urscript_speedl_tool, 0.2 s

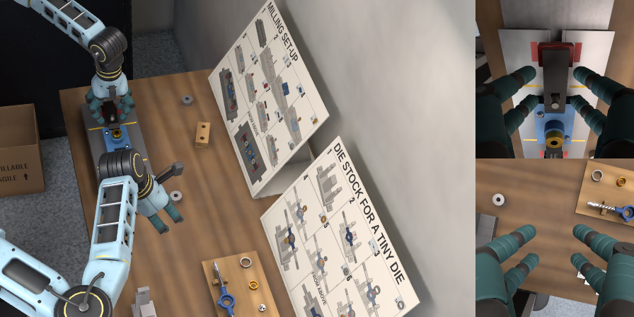R -36 1352 973, 37 90 21, 50 -1 -87, 38, tips 19 -27 131, 19 27 131, -19 27 131, -19 -27 131. L -192 1457 1348, 0 100 0, 96 1 29, 38, tips 19 27 131, 19 -27 131, -19 -27 131, -19 27 131. Base. Camera 2387, 7 76 64, 100 -8 0

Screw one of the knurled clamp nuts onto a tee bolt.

speedl(in_tool([0.000, 0.000, 0.000, 0.00, 0.00, 0.00]), a=5) # right
rq_move(168) # right
set_thumb([0.000, 0.000, 0.000]) # right
set_index([0.000, 0.000, 0.000]) # right
set_middle([0.000, 0.000, 0.000]) # right
set_ring([0.000, 0.000, 0.000]) # right
speedl(in_tool([-0.054, 0.028, -0.094, -0.08, 0.02, 0.17]), a=5) # left
rq_move(159) # left
set_thumb([0.000, 0.000, 0.000]) # left
set_index([0.000, 0.000, 0.000]) # left
set_middle([0.000, 0.000, 0.000]) # left
set_ring([0.000, 0.000, 0.000]) # left
set_base([0.000, 0.000, 0.00])
